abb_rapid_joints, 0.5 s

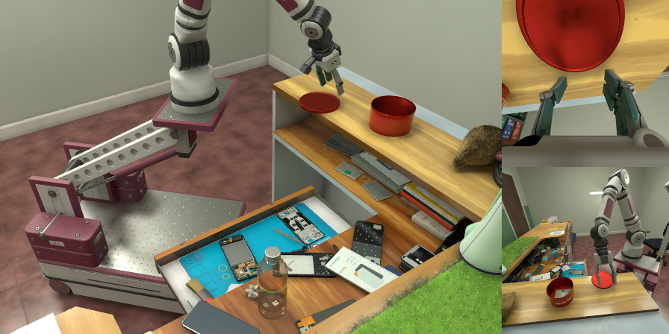R joints 50 23 48 122 12 30 -57, 747 19 342, 24 36 -90, -67 73 12, 63. Torso joints 385. Camera 786 -1295 980, -19 78 -60, 98 22 -2
MoveAbsJ [50.3,22.9,48.3,122.3,11.5,30.3,-56.7], vmax, fine, tool0;
g_MoveTo 63.0;
Set_torso [384.8];

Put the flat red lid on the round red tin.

MoveAbsJ [72.9,29.0,59.7,126.7,26.3,33.5,-64.1], vmax, fine, tool0;
g_MoveTo 51.9;
